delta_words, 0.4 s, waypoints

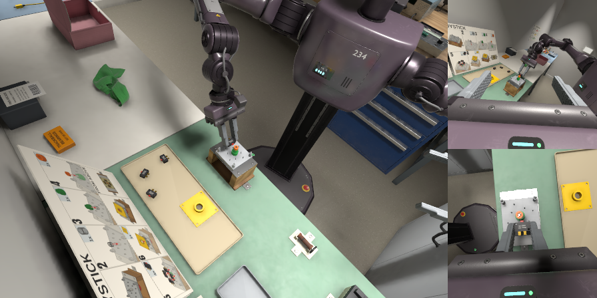R 111 624 498, 30 88 -36, -77 0 -64, 27. L 484 412 269, -92 7 39, 36 -28 89, 110. Base. Camera 756, 12 80 59, 99 -15 0

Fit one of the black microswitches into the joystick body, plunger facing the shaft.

R right 2 down 17 away 3 ccw 1 close 6 L near 1 B500500500
